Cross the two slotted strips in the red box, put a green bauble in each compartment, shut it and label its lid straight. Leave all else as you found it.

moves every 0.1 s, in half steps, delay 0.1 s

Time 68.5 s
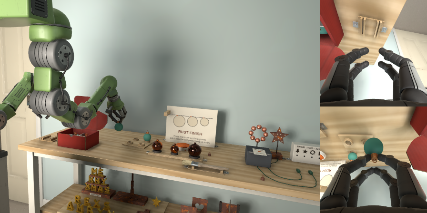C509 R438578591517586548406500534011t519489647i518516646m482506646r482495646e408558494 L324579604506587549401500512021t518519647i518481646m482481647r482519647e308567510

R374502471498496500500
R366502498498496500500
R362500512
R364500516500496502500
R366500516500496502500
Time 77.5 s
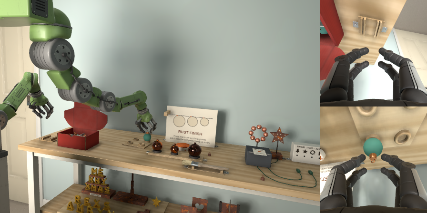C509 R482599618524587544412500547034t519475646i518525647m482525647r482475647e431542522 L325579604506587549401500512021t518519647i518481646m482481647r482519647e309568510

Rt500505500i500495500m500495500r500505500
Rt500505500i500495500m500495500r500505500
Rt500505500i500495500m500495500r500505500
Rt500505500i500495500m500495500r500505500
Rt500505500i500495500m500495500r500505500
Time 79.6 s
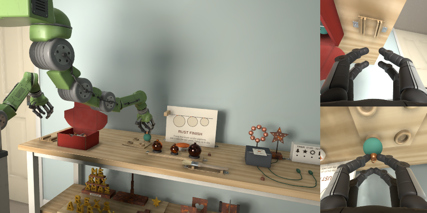C509 R482599618524587544412500547011t519487646i518514646m482506646r482494646e431542522 L325579604506587549401500512021t518519647i518481646m482481647r482519647e309568510

R500466498
R496440496
R489420491
R470414481500498500500
R443424465500496500500
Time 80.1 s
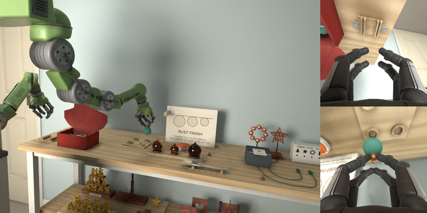C509 R481586618524586544412500547011t519487646i518514646m482506646r482494646e430541522 L325579604506587549401500512021t518519647i518481646m482481647r482519647e309568510

R416440448500494500500
R401454439498494502500
R395460436498492502500
R395464436498492502500
R391470438498492500500
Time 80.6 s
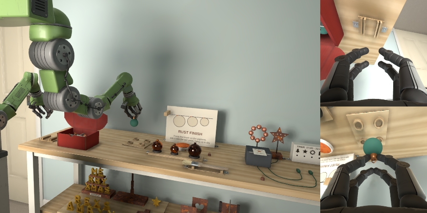C509 R459572604522586546409500542011t519487646i518514646m482506646r482494646e420548511 L324579604506587549401500512021t518519647i518481646m482481647r482519647e309568510

R387476442498492500500
R384488449498492502500
R381498457498492502500
R379512465498492502500
R376522473500492502500
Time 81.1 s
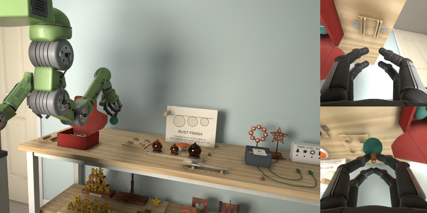C509 R430569591519586547407501536011t519487646i518514646m482506646r482494646e407554498 L324579604506587549401500512021t518519647i518481646m482481647r482519647e309568510

R375528479500492500500
R377530479500492500500
R383528479498492502500
R389524480500492502500
R409520484
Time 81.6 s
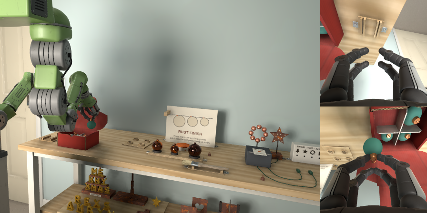C509 R399575586516587548405501530011t519487646i518514646m482506646r482494646e398559490 L324579604506587549401500511021t518519647i518481646m482481647r482519647e309568510

R433516488500496500500
R461508492
R484504495500498502500
hold
hold
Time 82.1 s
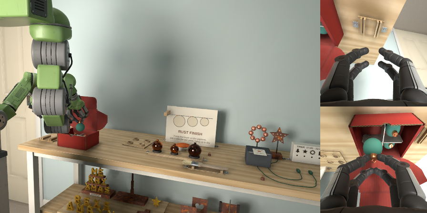C509 R386579584514587548404500528011t519487646i518514646m482506646r482494646e394560487 L324579604506587549401500512021t518519647i518481646m482481647r482519647e309568510

hold
hold
R500516500
R500536500
R500552498
